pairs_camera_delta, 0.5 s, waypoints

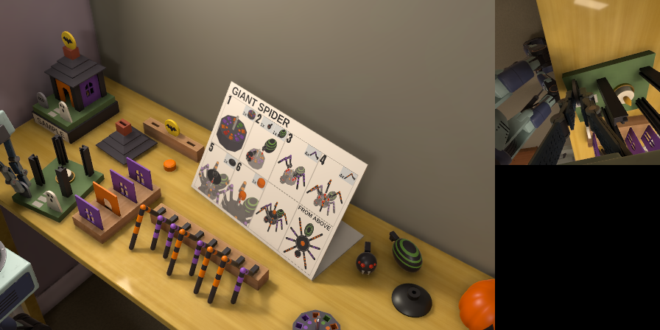R -558 43 1524, 30 79 53, 47 -60 64, 10. Base. Camera 1131, 0 -73 -68

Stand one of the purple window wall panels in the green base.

position x=+0 y=-7 z=-7 rotation rx=-0.1 ry=-0.2 rz=+0.8 grip=+10 | base forward=+0 left=+0 turn_left=+0.0
